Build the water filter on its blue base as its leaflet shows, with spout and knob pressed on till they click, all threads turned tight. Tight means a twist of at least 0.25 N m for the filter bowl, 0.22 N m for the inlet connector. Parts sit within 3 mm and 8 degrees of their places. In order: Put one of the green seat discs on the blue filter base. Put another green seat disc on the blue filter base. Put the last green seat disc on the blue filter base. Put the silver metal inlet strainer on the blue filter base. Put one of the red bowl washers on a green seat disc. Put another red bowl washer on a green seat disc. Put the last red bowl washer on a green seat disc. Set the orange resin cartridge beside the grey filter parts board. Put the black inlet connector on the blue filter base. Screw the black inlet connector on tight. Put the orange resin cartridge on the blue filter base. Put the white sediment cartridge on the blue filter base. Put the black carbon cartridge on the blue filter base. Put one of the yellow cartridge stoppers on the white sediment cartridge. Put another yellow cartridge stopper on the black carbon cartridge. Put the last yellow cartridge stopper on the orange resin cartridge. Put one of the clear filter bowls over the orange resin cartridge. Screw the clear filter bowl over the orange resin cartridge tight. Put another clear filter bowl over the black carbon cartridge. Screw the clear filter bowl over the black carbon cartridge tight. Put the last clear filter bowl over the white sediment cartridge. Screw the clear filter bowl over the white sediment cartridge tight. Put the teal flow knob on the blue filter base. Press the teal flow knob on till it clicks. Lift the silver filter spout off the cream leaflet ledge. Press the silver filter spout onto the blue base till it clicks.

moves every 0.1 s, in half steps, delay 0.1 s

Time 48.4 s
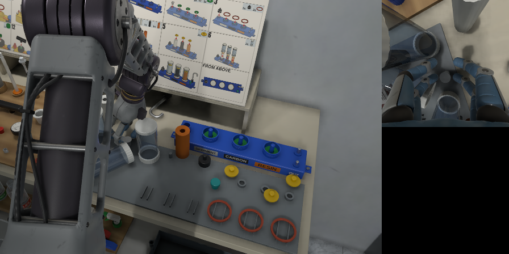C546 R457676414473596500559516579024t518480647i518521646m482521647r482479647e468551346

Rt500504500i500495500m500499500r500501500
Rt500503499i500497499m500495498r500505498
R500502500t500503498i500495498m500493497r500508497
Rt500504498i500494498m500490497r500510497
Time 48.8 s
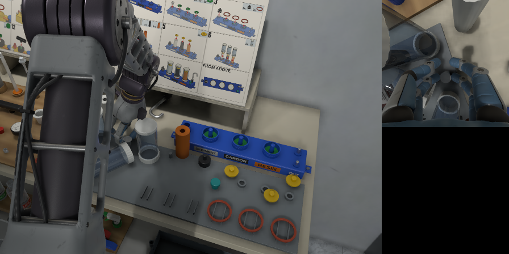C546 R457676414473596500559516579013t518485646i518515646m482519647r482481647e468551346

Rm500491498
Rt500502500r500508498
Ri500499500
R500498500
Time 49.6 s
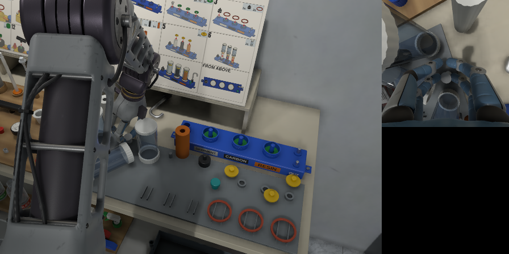C546 R458672414473596500559516579005t518489645i518510645m482517647r482483647e469547343

R520406503500510500500
R534402506498516499500
R555420513498528499500
R574452517498540499500
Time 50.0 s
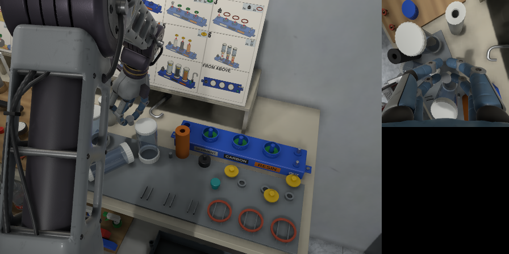C546 R462654415474596502564516575005t518489645i518510645m482517647r482483647e470540336

R584486516500546500500
R586510517501550498500
R586528520501550498500
R585536519500548500500
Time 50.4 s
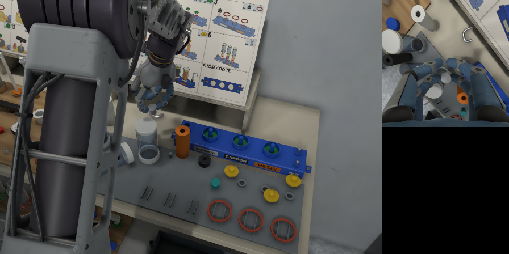C546 R482650419477597512588516545005t518489645i518510645m482517647r482483647e479540334

R583540518500542500500
R578540517500534500500
R558540512500522500500
R534536506503510499500
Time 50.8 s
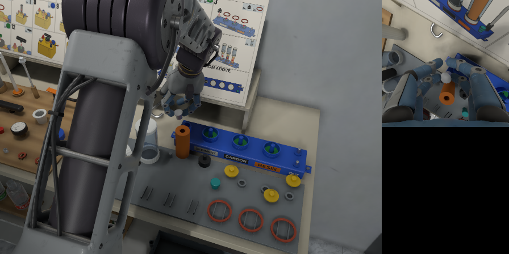C546 R500658423480596518597517518005t518489645i518510645m482517647r482483647e488546338

R514524504
hold
hold
hold
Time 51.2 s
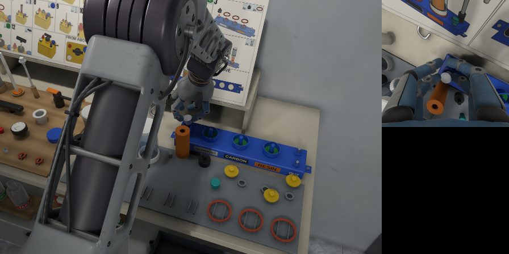C546 R503662423481596519597516516005t518489645i518510645m482517647r482483647e489547339

R500500500
R500502500498500508500
R501504503497500517500
R501508503496500514500
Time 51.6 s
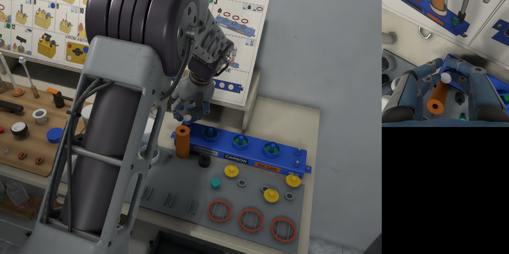C546 R503663423475595518596522515005t518489645i518510645m482517647r482483647e491549340

R500508500
R500510500
R500510500
R500512500
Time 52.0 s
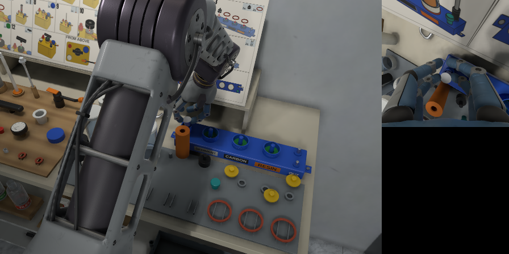C546 R503665423473595517596524515005t518489645i518510645m482517647r482483647e492551341

R500510500
R500508500
hold
hold
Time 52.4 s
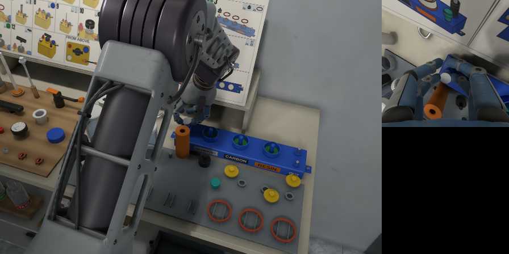C546 R503666423473595517596524515005t518489645i518510645m482516646r482482647e492551341

R500500500
hold
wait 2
Rt500499500i500501500m500494498r500508498
R500502500t500492501i500509501m500502499r500500499
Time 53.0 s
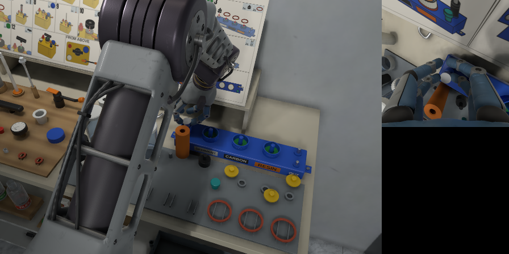C546 R502666423473595517596524515005t518489645i518510645m482516647r482482647e492551341

R500504500t500480502i500522502m500515500r500487500
Rt500474502i500528502m500523501r500479500
Rt500480501i500522501m500523501r500479500
Ri500513500m500513500r500487500
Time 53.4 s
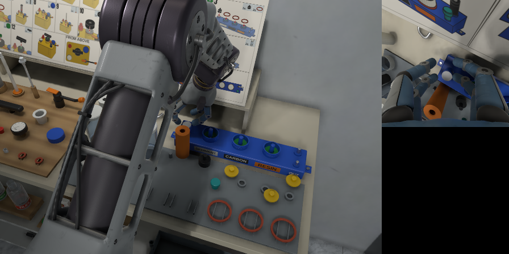C546 R503666423473595517596524515049t518466647i518532647m482532647r482468647e492552342

hold
Rr500499500
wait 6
R500498500
hold
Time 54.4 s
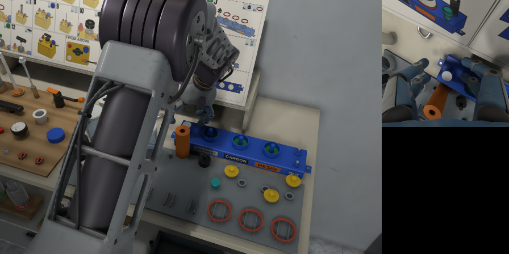C546 R503666423473595517596524515063t518460647i518540647m482540647r482460647e492552342

R501496498
R505482496
R509464489
R519444469499500497500
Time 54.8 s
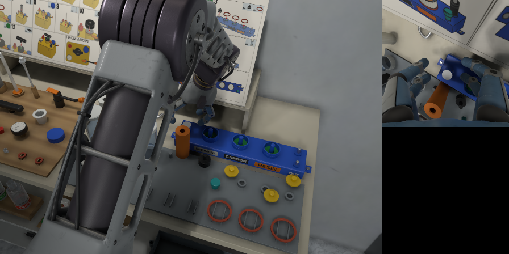C546 R503663423473595517596524515063t518460647i518540647m482540647r482460647e492549339

R525438447497500493500
R533452424497498489500
R534478406495496485500
R530502397494494482500
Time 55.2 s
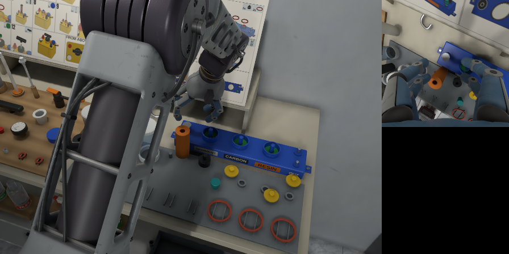C546 R508653412478596516597520515063t518460647i518540647m482540647r482460647e491540330

R529522396493492481500
R528534397492492483500
R526542401493492484500
R525546402494490487500
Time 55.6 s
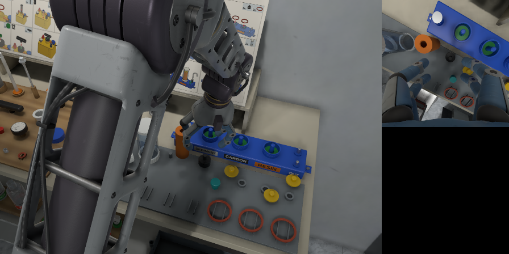C546 R515658386491599510598507521063t518460647i518540647m482540647r482460647e490531318

R525546402493490489500
R525546410496492491500
R520546421497494493500
R515542446
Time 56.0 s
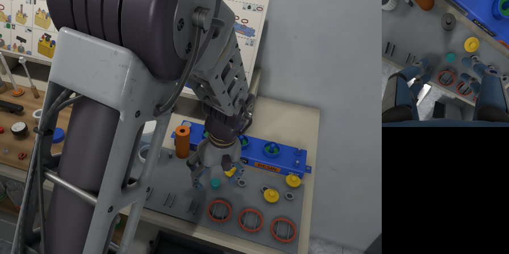C546 R520667368497600507596501526063t518460647i518540647m482540647r482460647e492529314

R508534472
R502518489
R499506497
R500500500
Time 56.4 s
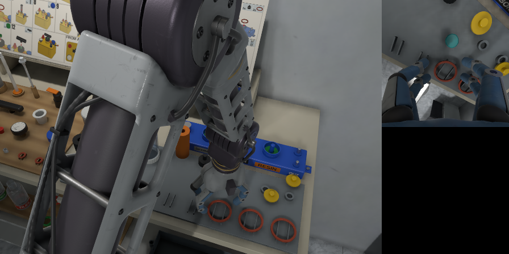C546 R521674360498600506596500528063t518460647i518540647m482540647r482460647e496531315

hold
R500504500
R502518501498498499500
R502528501
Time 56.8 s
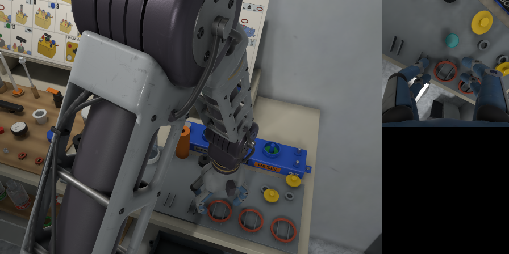C546 R522676360499600505596500528063t518460647i518540647m482540647r482460647e496532316

R502520501
R500506500
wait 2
Rt500502500i500498500m500498500r500502500
Rt500506500i500494500m500494500r500505500
Rt500509500i500491500m500491500r500509500
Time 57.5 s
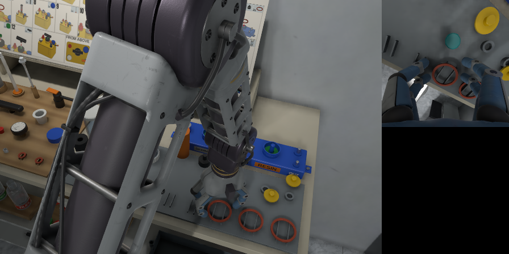C546 R522678360499600505596500529063t518460647i518540647m482540647r482460647e497533318

Rt500511500i500489500m500489500r500511500
Rt500506500i500495500m500495500r500506500
Rt500505500i500495500m500501500r500500499
Rt500503499i500497499m500496499r500505499
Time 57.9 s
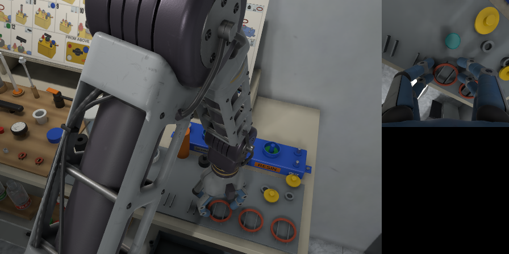C546 R522678360499600505596500528042t518472647i518530647m482533647r482466647e497533318

Rt500506498i500491498m500489498r500511498
Ri500493498r500511498
Rt500505499i500494499m500489498r500511498
Rt500505499i500494499m500490498r500511498
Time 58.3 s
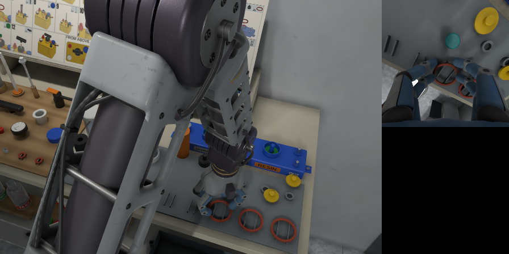C546 R522678360499600505596500528029t518477645i518522645m482530646r482470646e497533318

Ri500494499m500488498r500512498
Rt500494502i500506502m500496501r500505501
Rt500493502m500495500
Rm500494500r500506500
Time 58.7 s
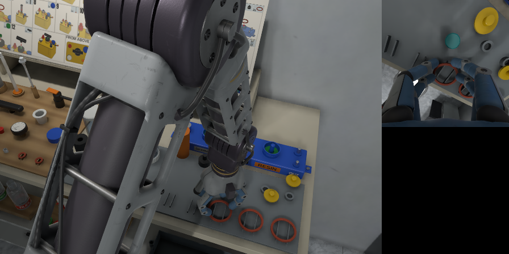C546 R522678360499600505596500528031t518476646i518523646m482529647r482470647e497533318

Rr500507499
Ri500501500m500493499
Rm500492499r500508499
R499500502r500509499
R499486509m500491499r500510498
R498468522r500510498
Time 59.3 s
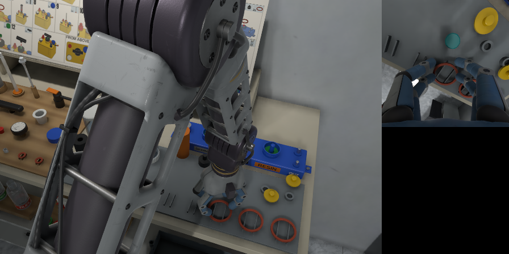C546 R522677360499600505596500528036t518474647i518526647m482529647r482470648e497533318

R495454553500504500500m500490498r500511498
R496448584500508500500m500489497r500511497
R493450599500512500500m500488497r500512497
R493454604502514501500m500487497
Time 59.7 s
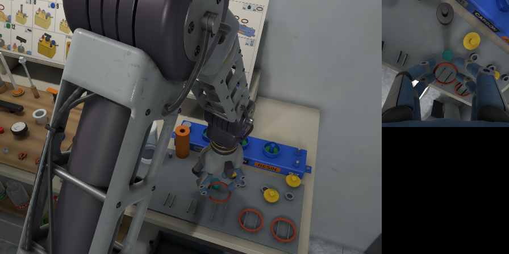C546 R521669371499600505597500526036t518474647i518526647m482530648r482471648e493532318

R493460608502516501500r500513496
R494464609500516500500m500486496
R493472611501516498500m500485496r500514496
R494484609501516498500
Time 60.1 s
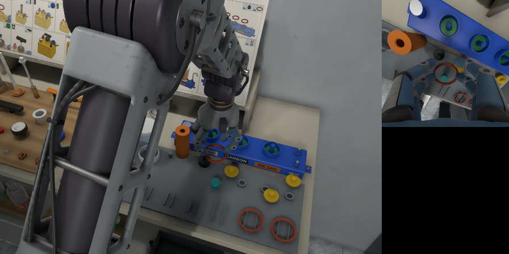C546 R520658398500600505599500513036t518474647i518526647m482530648r482471647e490538329

R493512599501512498500m500484495r500515495
R495540581501508498500r500516495
R498550546m500483495
R501544514502502501500m500483494r500517495
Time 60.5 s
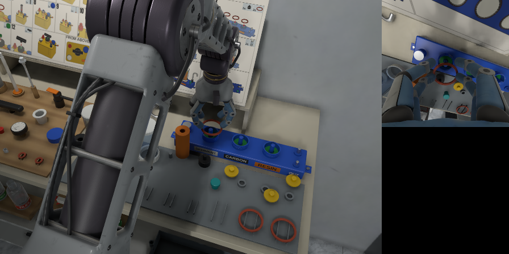C546 R519663417501600505600499504036t518474647i518526647m482529647r482470647e491550341

R500524500m500482494r500518495
Rm500481494r500519494
hold
Rm500480494r500520494
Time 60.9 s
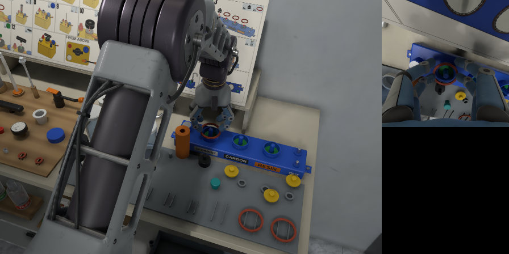C546 R519667418501600506600499504036t518474647i518526647m482529647r482470647e491551342

Rt500497500i500502500m500482494r500518494
R503500499r500519494
R503502499t500498500m500481494
R500504500r500519494
R500508500m500481494
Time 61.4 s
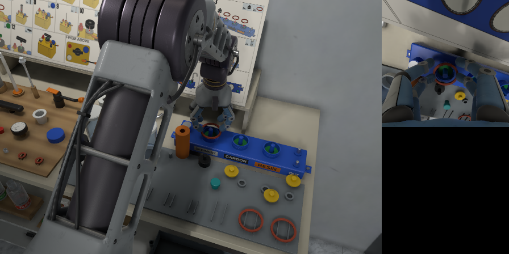C546 R520667418501600506600499504040t518472647i518528647m482530647r482470647e492551342

R500510500r500519493
R500512500m500480493r500520493
R500510500
R500510500
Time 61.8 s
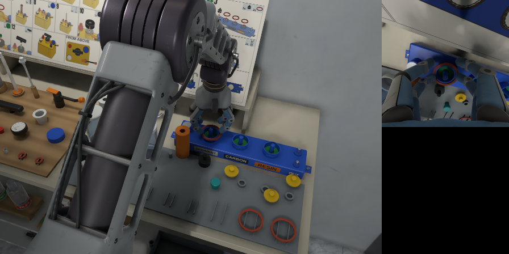C546 R520669418501600506600499504040t518472647i518528647m482530647r482470647e492552342

R500510500
R500512500m500479493r500521493
hold
hold
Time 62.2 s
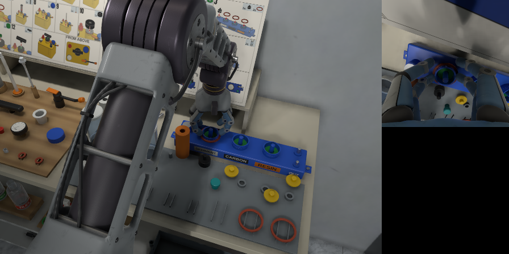C546 R520671418501600506600499504040t518472647i518528647m482529646r482470646e492553343

R500504500m500479494r500522494
Rr500523494
R500500500r500523493
Rm500478494r500524493
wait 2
R500500500r500525493
Rm500477494
hold
Rr500525493
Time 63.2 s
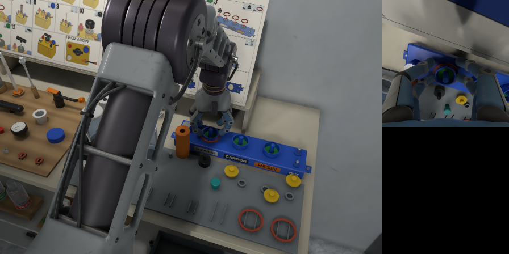C546 R520671418501600505600499504040t518472647i518528647m482530647r482470647e492553343

hold
R500502500t500496500i500504500m500480494r500522494
R500504500t500493500i500508500m500484495r500518495
R502506501t500490500i500510500m500489496r500513496
Rt500491500i500509500m500492497r500510496
Rm500494498r500508497
